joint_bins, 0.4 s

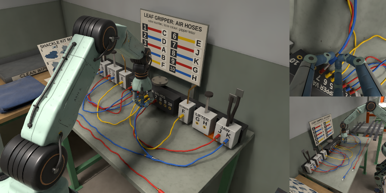R joints -20 38 82 -6 53 -84, 537 187 96, 1 -4 -100, -29 96 -4, 6, tips 0 -17 146, 5 5 145, -6 5 143. Torso joints 290. Base. Camera -113 -495 752, 59 60 -54, 72 -70 0

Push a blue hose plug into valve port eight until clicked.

138 161 82 137 139 139 13 128 131 126 125 126 125 132 126 125 128 128 128 128
